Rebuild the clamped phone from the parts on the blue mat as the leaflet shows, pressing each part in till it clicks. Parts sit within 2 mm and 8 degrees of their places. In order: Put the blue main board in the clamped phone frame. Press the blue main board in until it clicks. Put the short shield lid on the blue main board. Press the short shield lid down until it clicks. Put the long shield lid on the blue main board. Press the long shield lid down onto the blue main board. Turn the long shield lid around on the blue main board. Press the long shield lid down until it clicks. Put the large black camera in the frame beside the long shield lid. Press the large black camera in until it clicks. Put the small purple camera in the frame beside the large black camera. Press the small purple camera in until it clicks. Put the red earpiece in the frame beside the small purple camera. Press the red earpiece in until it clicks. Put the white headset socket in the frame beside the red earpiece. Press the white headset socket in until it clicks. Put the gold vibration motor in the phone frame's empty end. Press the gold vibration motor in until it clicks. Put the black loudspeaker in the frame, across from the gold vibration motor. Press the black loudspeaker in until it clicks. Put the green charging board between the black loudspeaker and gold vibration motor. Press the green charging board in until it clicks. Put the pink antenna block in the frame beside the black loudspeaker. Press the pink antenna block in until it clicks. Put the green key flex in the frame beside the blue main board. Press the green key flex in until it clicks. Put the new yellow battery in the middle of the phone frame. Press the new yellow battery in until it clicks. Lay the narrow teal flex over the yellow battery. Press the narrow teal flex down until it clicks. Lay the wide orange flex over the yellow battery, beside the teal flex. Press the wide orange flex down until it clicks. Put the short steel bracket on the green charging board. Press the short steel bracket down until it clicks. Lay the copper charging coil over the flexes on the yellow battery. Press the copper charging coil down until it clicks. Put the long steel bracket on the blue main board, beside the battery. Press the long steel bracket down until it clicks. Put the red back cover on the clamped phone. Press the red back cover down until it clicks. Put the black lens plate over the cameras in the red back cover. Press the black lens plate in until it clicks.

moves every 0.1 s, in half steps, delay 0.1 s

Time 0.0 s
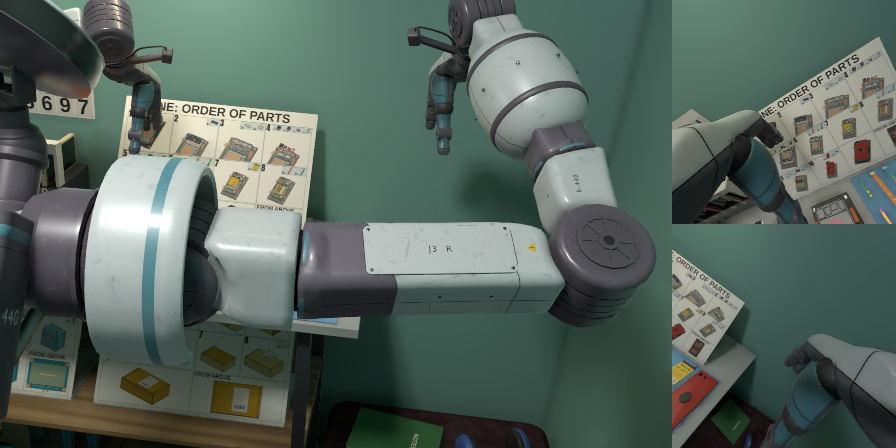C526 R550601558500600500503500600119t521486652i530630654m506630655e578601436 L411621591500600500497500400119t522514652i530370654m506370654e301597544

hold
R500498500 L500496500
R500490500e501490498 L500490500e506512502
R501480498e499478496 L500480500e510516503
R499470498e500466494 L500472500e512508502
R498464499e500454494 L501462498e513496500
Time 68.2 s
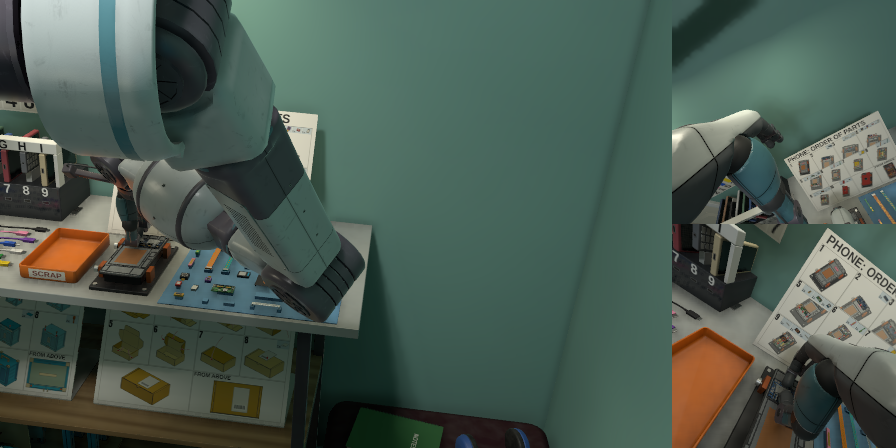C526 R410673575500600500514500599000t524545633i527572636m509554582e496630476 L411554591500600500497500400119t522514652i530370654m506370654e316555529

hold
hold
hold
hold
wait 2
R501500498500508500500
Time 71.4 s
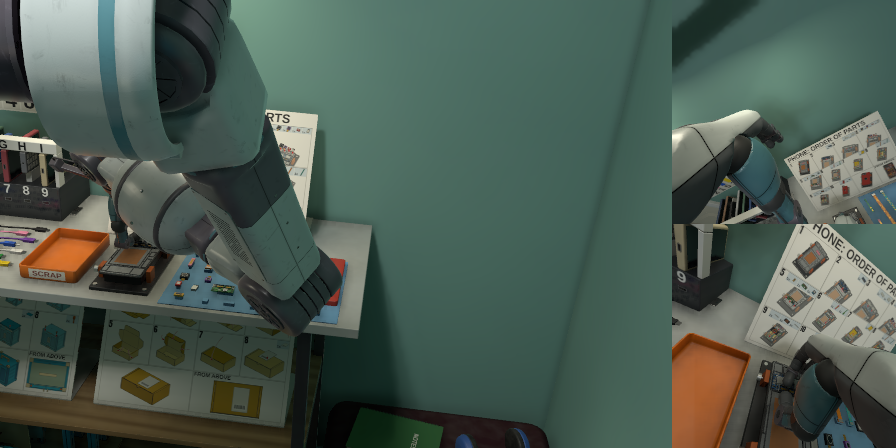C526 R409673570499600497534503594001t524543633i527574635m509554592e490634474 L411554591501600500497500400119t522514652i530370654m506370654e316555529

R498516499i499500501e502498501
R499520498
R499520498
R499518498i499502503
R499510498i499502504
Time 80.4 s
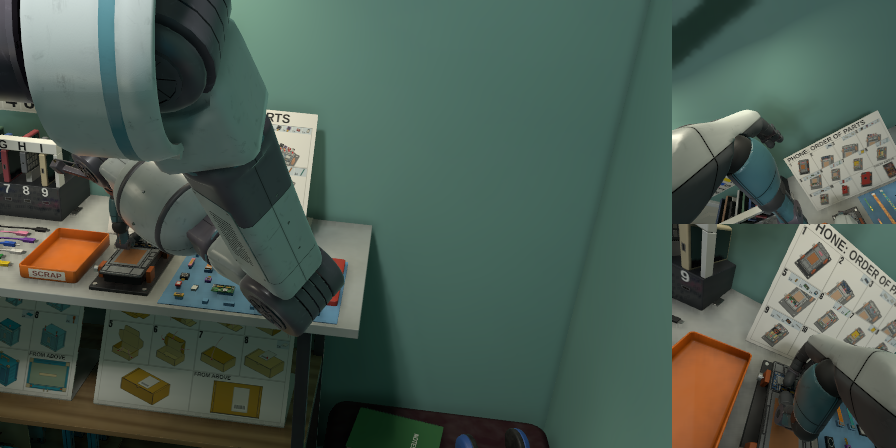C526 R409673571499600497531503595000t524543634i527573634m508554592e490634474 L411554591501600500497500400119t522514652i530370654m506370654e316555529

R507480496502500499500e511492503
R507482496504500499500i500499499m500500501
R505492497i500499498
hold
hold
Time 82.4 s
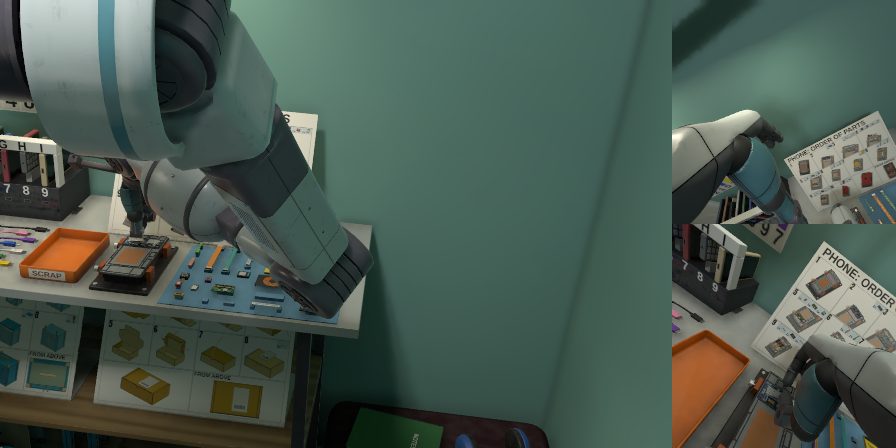C526 R412668575501600500504500600002t524542634i527575636m508554593e500628477 L411554591501600500497500400119t522514652i530370654m506370654e316555529

R494508500
R490516499499502502500
R492518500e496502499
R496516501
R498514499
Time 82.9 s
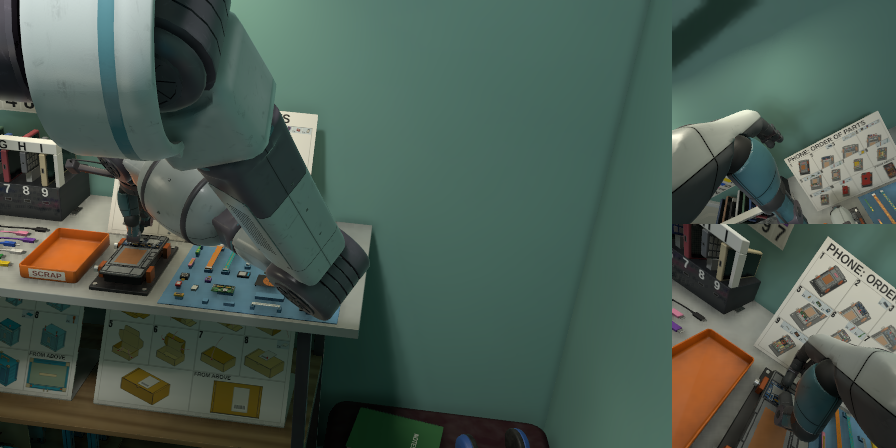C526 R410671576500600500505500600002t524542634i527575636m508554593e499628477 L411553591501600500497500400119t522514652i530370654m506370654e316555529

R499514498
R500508500
hold
R500502500
hold
hold
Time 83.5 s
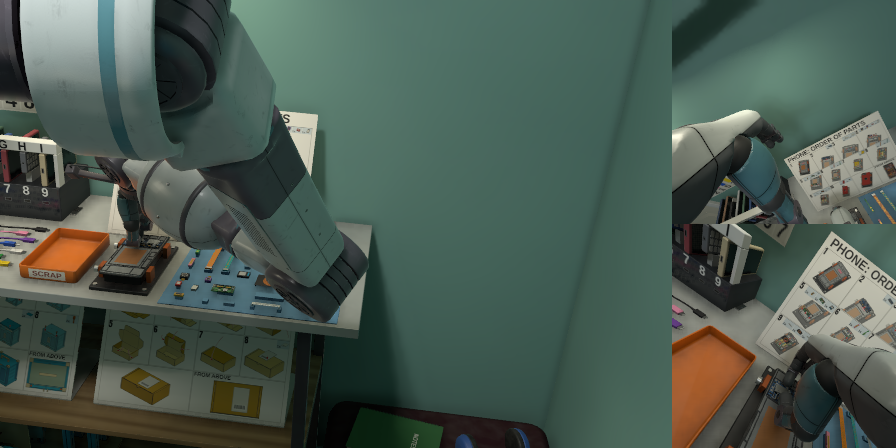C526 R410673575500600500505500600002t524542634i527575636m508554593e499629476 L411554591501600500497500400119t522514652i530370654m506370654e316555529

hold
Rt500504500i500496500
Rt500505500i500494500
Rt500505500
Rt500500499i500499499
Rt501502498i501497498m500500499
Rt501503497i501496497m501499496
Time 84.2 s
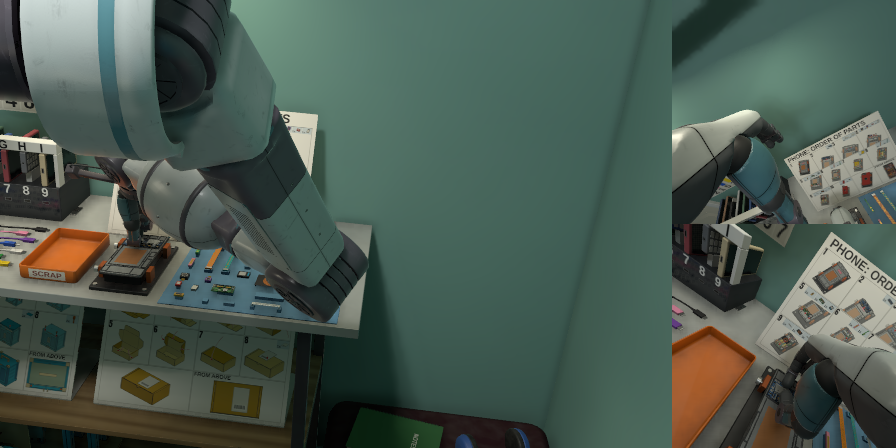C526 R410673575500600500505500600000t524545634i527572636m508554593e499629476 L411554591501600500497500400119t522514652i530370654m506370654e316555529

hold
Rm500500496
Rm500500496
Rm500500496
Rm500500496
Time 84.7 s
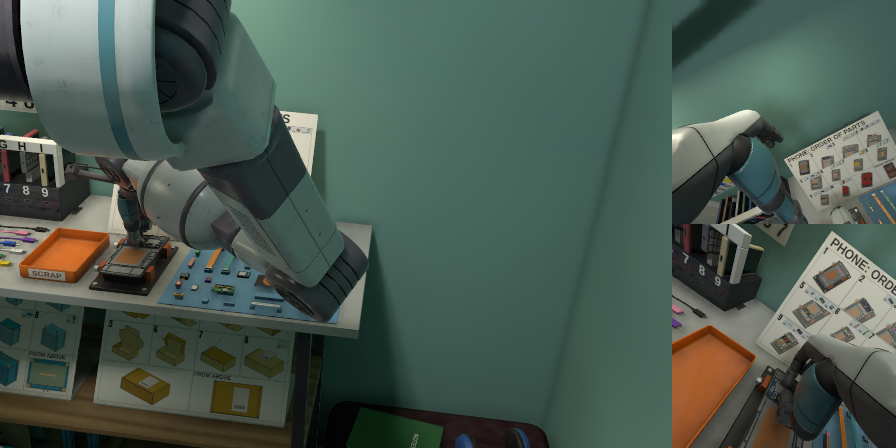C526 R410673575500600500505500600000t524545633i527572636m509554587e499629476 L411554591501600500497500400119t522514652i530370654m506370654e316555529

R501500498500508500500
R499500498500526500500m500500497
R499500496501528498500
R499500498501516498500t501504499m500501497
hold
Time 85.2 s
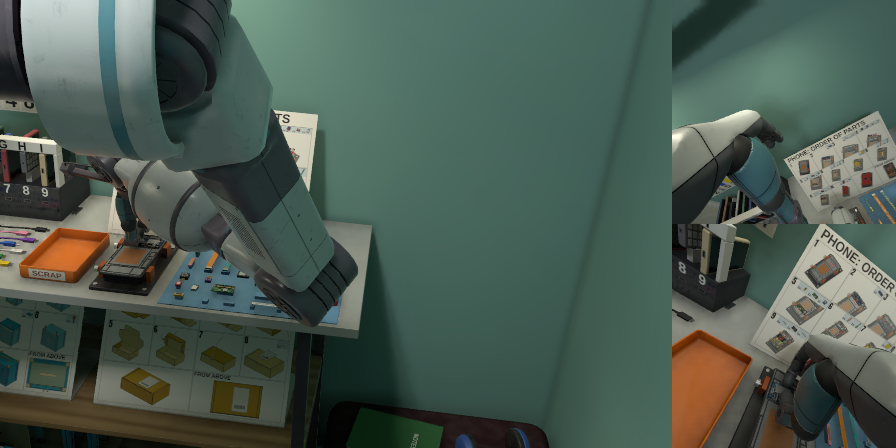C526 R410673575500600500518500598000t523545633i527572636m509554583e494631475 L411554592501600500497500400119t522514652i530370654m506370654e316555529

R501500498
hold
hold
R501500498
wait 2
R501500498500508500500
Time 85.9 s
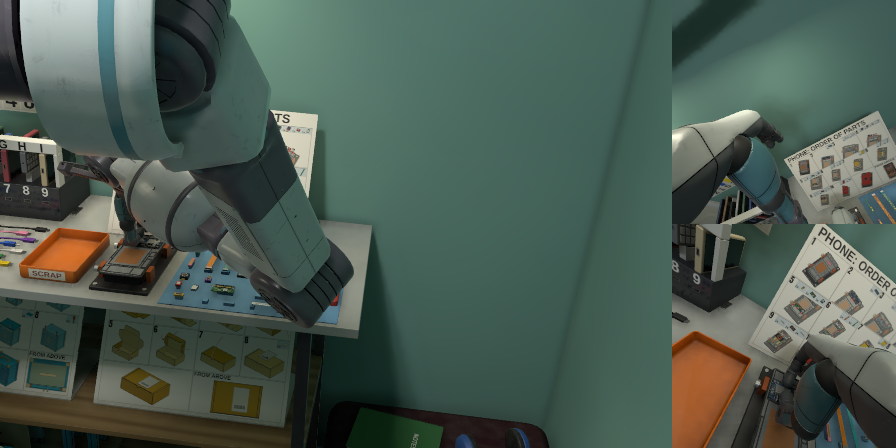C526 R410673575500600500520500598000t523545633i527573636m509555581e493631475 L411554592501600500497500400119t522514652i530370654m506370654e316555529

R499500498500514500500
R499500498500516500500
R499500498500516500500
hold
R501500498501504498500
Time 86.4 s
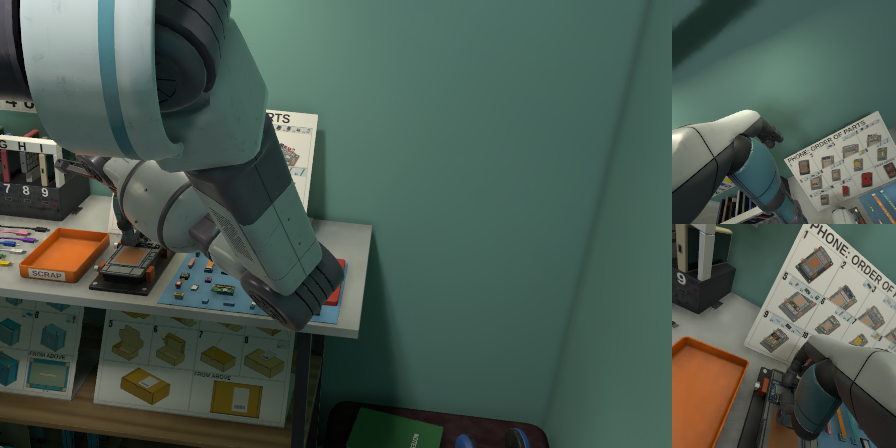C526 R410673575500600500531501595000t522545634i527573636m509555581e490633475 L411554591501600500497500400119t522514652i530370654m506370654e316555529

hold
hold
Rt502502499i501497499
Rt501500500i500499500
Rt500499500i500501500
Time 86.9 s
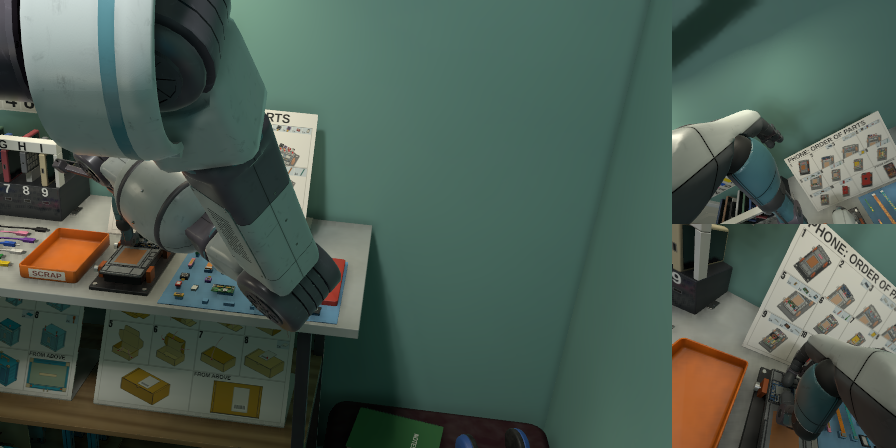C526 R410673575500600500532500595000t522545634i527573636m509555581e489633475 L411554591501600500497500400119t522514652i530370654m506370654e316555529

hold
R501500498t500499500i500501500
Rt500499500
R500496500
R500490500
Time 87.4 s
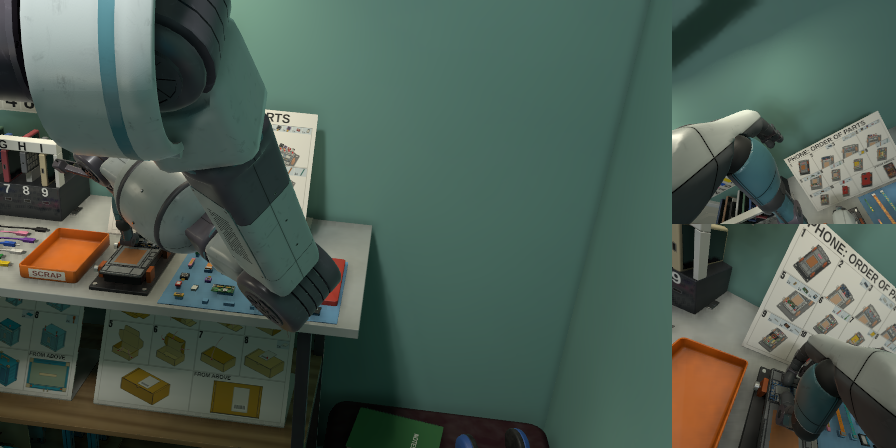C526 R410673575500600500532500595001t522544634i527575637m509555581e489633475 L411554591501600500497500400119t522514652i530370654m506370654e316555529

R499490496
R498494487498500501500t501500500i500499499m500499505e506498502
R495498482495500503500m500500507
R495498482495500503500m500500508
R496502484t501500500m500500507
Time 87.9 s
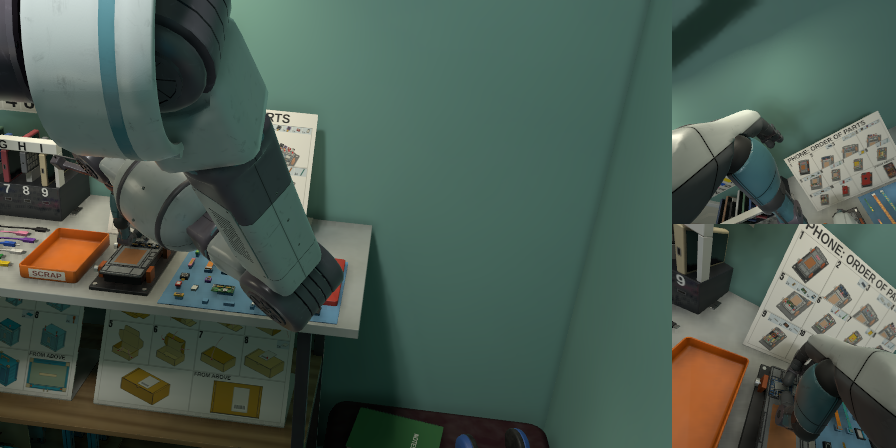C526 R409671571499600497532503595001t523543634i527574636m509555587e490633475 L411554591501600500497500400119t522514652i530370654m506370654e316555529

R499508491m500500505
R501512498
R500514500
R500514500m500500501
R498520499i499500501
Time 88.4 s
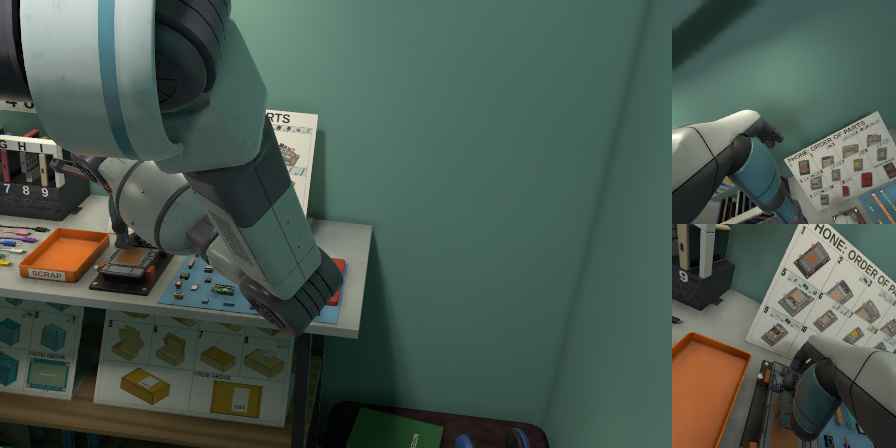C526 R409673571499600497532503595000t524543634i527573635m509554592e490634474 L411553591501600500497500400119t522514652i530370654m506370654e316555529

R499520498
R499520498
R499514496i499502503
R499506496
R499496496i499502504
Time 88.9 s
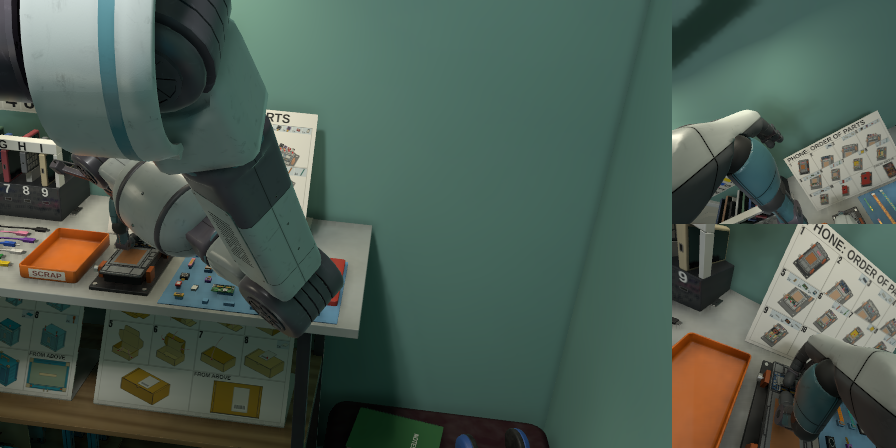C526 R409673571498600498532502595000t524543634i527573634m509554593e490634473 L411554591501600500497500400119t522514652i530370654m506370654e316555529

R501486496499500498500i499502503
R505480497503500497500i499501502
R509478499i500500499
R507486498502500499500i500499499
R502496499
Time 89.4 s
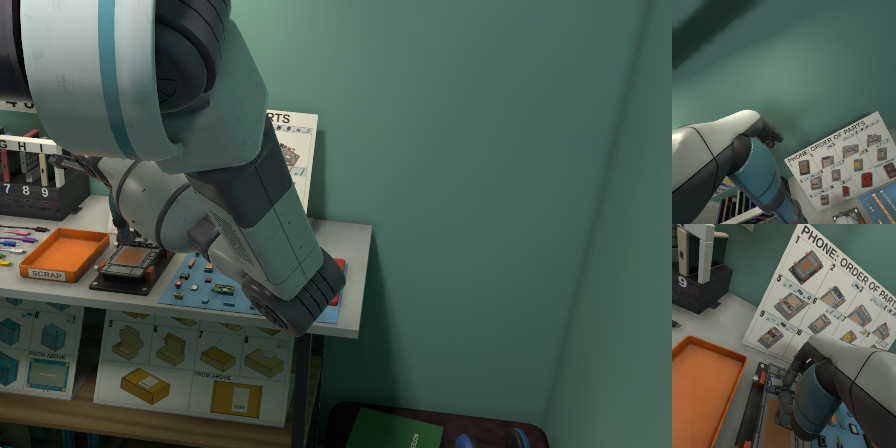C526 R410669570500600499532500595001t524543634i526574637m509554593e491634473 L411553591501600500497500400119t522514652i530370654m506370654e316555529

Ri500499499
hold
hold
hold
R503498509500482500500t501499500i500501500e525486508
R506496523500466500500e544474513
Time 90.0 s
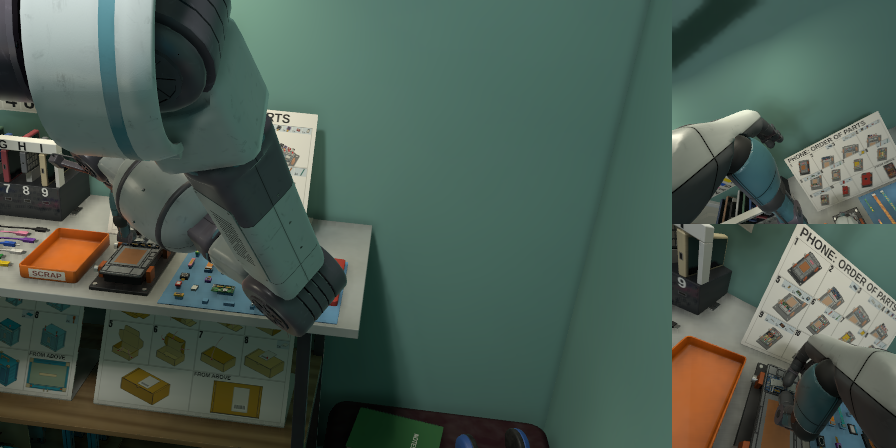C526 R410669570500600500532500595000t524543634i527573635m509554593e491634473 L411554591501600500497500400119t522514652i530370654m506370654e316555529

R510496528499462502500t500499500e546472514
R508500523499466502500e539478510
R506500514501478502500
hold
hold
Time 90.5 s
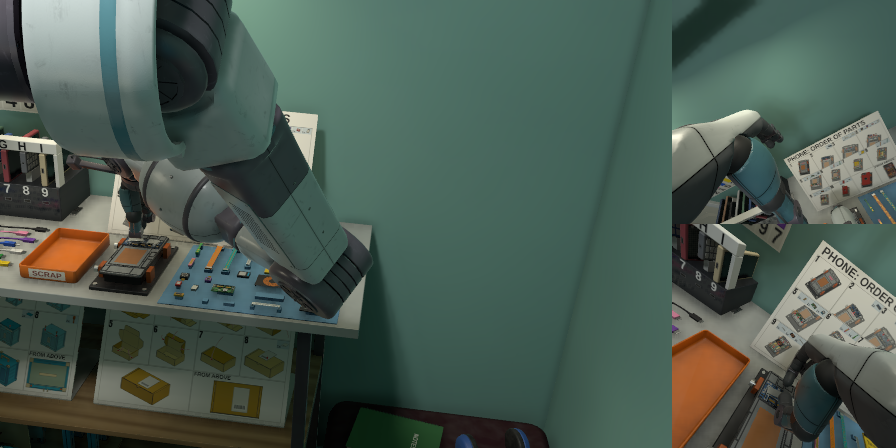C526 R412668575500600500504500600002t524542634i527574635m509554593e501628477 L411554592501600500497500400119t522514652i530370654m506370654e316555529

hold
hold
hold
R494508500
R489514501498502499500
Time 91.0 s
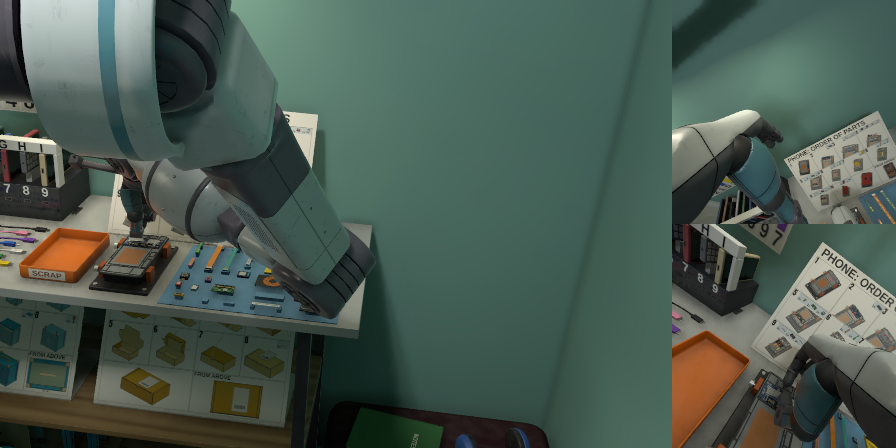C526 R412668575500600500504500600002t524542634i527574635m509554593e501628476 L411554591501600500497500400119t522514652i530370654m506370654e316555529

R490518499
R494518500
R498516499
R500510500
R500506500
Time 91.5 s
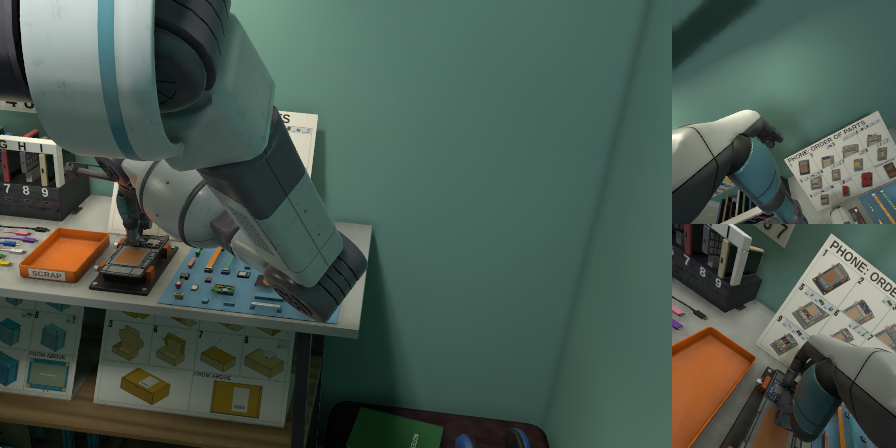C526 R410673575500600499505501600002t524542634i527574635m509554593e498629476 L411554591501600500497500400119t522514652i530370654m506370654e316555529

R500506500
hold
hold
Rt500502500i500498500
Rt500505500i500495500
Rt500505500
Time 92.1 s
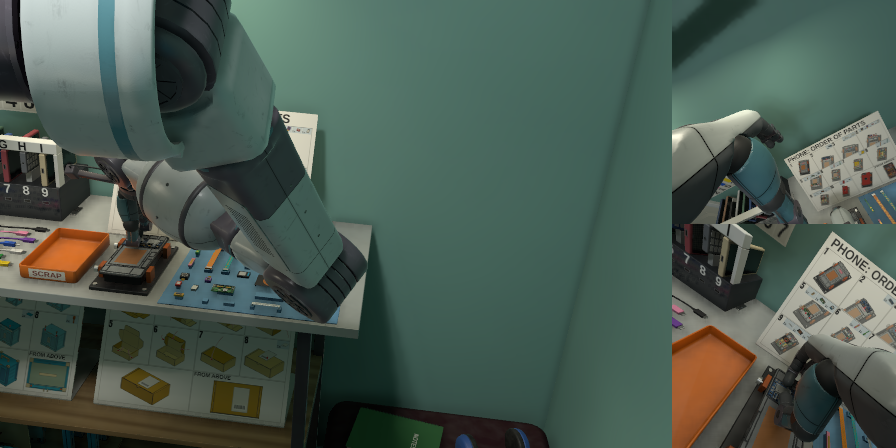C526 R410673575500600500505500600000t524544633i527572636m509554593e498629476 L411554591501600500497500400119t522514652i530370654m506370654e316555529

Rt500504500i500498500
Rt500501499i500498499
Rt501503498i501496498m500500497
Ri501496497m500499496
Rt501503498
Rm500500496
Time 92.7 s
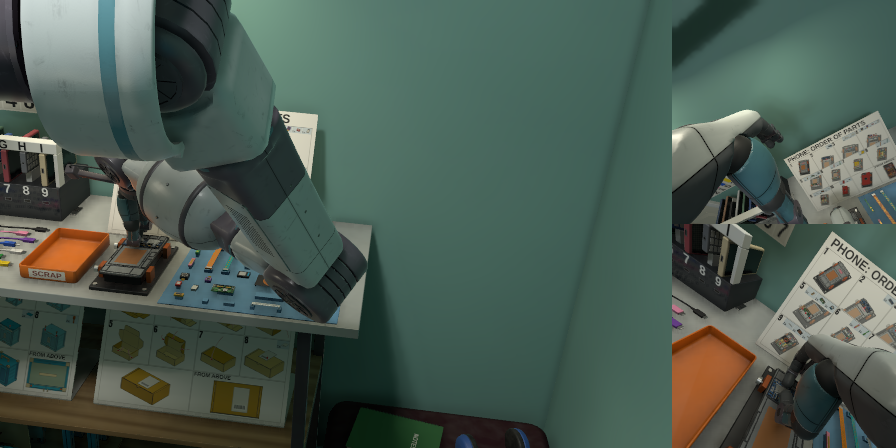C526 R410673575500600500505500600000t524545634i527572636m509554590e498629476 L411554591501600500497500400119t522514652i530370654m506370654e316555529

Rm500500496
Rm500500496
R500498500m500500496
R501490498
R501482498500504500500m500501497
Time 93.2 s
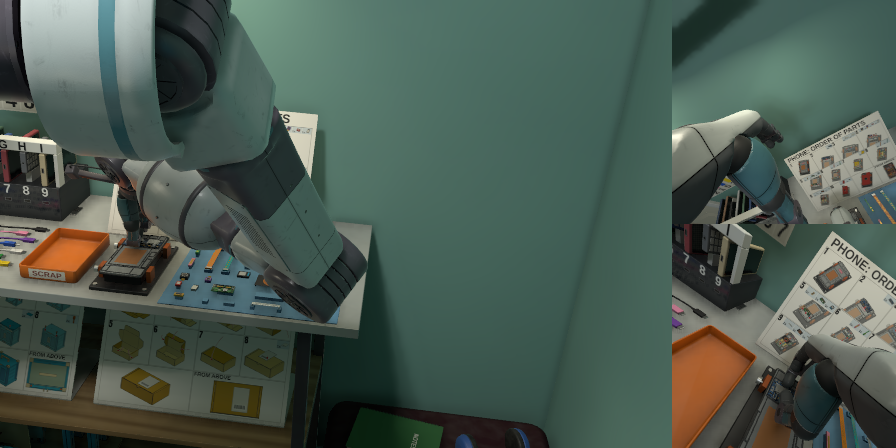C526 R410673575500600499505501600000t524545633i527572636m509554584e498629476 L411554591501600500497500400119t522514652i530370654m506370654e316555529

R498482499500518500500
R499494498500528500500i500498500m500501498
R497508497501522498500t499499501i499501502m500500511
R500514500501510498500t499502501i500498502
R499512502t499503501i500497501
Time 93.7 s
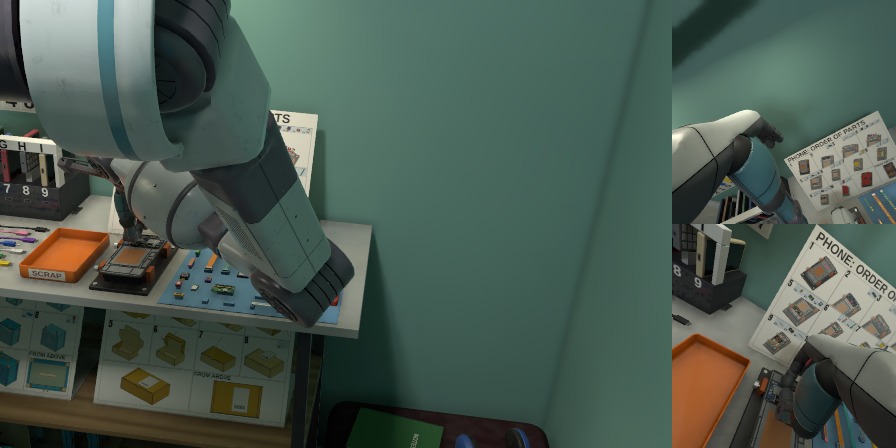C526 R410671575500600500520500598000t524548632i527568635m509554587e494631476 L411554591501600500497500400119t522514652i530370654m506370654e316555529

R500506500t500504500
Rt500501499i500498499
Rt501502499i501498499m500500497
Rm500499496
R500500500m500500497
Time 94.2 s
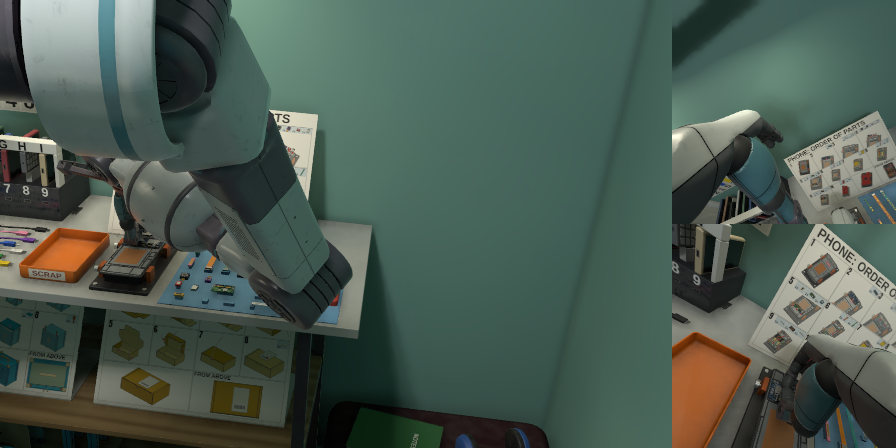C526 R410673575500600500520500598000t524549633i528566635m509555591e493632475 L411554591501600500497500400119t522514652i530370654m506370654e316555529

R500496500t500500499i500500499m500500499
R500492500t500496500i499504500m500500502
R500488500t500493500i499507500m500500504
R500486500i499507500
R500488500
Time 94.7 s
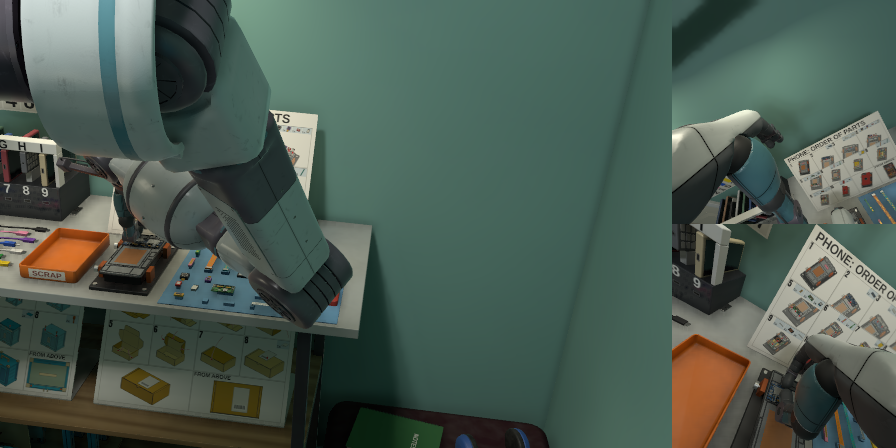C526 R410670575500600500520500598000t524544633i527572635m509554592e493632476 L411554591501600500497500400119t522514652i530370654m506370654e316555529

R500492500
R500496500
hold
hold
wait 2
R504502501506482500500
